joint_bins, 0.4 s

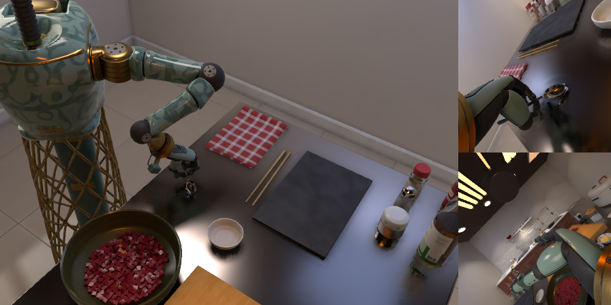R joints 141 83 54 129 13 -16 5, 347 -95 382, -14 98 12, 99 13 6, 81, tips 13 -10 103, 18 89 104, 3 90 105. L joints 86 77 65 140 -120 -110 171, 233 329 16, 1 1 -100, 24 -97 -1, 0, tips 15 -32 90, 17 -40 91, 5 -37 57. Torso joints 740. Camera 1052 253 891, -70 16 -69, 19 98 4

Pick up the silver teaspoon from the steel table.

128 128 128 128 128 128 128 255 128 128 128 128 128 128 128 128 128 154 145 142 122 129 120 97 0 128 129 128 128 127 128 128 128 128 128
